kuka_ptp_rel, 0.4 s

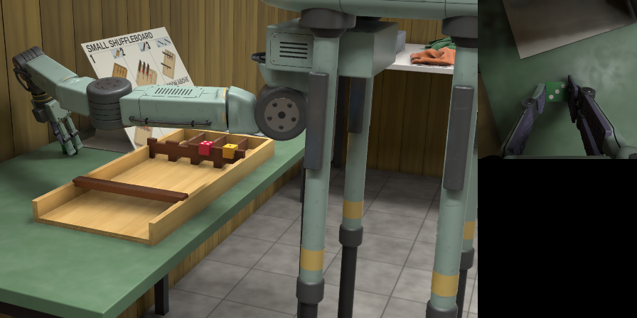R joints -20 88 79 50 77 91 76, 880 -144 28, -11 -37 -92, -96 29 0, 30. Torso joints 609. Base. Camera -249 1275 543, 39 -87 -30, -91 -41 1

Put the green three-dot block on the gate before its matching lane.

PTP_REL {A1 -8.13, A2 0.99, A3 -0.87, A4 14.67, A5 -0.38, A6 -2.04, A7 -14.32}
GRIP(0.0)
